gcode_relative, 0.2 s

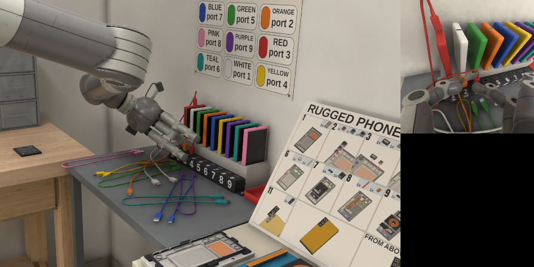R 761 -65 78, 63 -53 -56, -62 -78 4, 19, tips 0 -23 158, 30 121 160, 0 20 161, -30 120 161. Base. Camera -263 -810 473, 80 53 -29, 56 -83 4

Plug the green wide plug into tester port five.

G91 G1 X-10.2 Y4.9 Z8.7 A4.2 B4.3 C-10.6 S14.9
M100 (thumb) 0.0 2.0 0.2
